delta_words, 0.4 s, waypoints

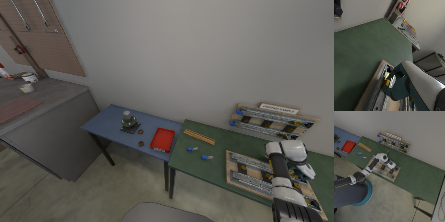R 671 649 250, 0 100 0, 92 0 -39, 10, tips 16 30 124, 16 65 125, 7 45 63, -10 42 56, -22 42 51. Base. Camera 698, 0 64 77, 100 0 0

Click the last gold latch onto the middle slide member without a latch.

R right 0 open 11t499492500i499506500m499499509r500498506l501498505
